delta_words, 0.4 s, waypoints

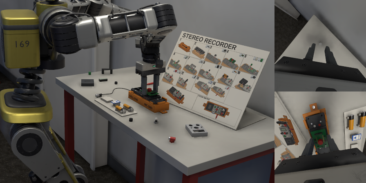R 74 556 1610, 2 100 1, -84 2 -55, 43. L 80 564 2090, 10 97 20, 89 0 -45, 33. Base. Camera 615, 1 33 94, 100 -4 0

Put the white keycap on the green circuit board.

R down 12 close 9 L right 1 down 10 away 1 B500500500
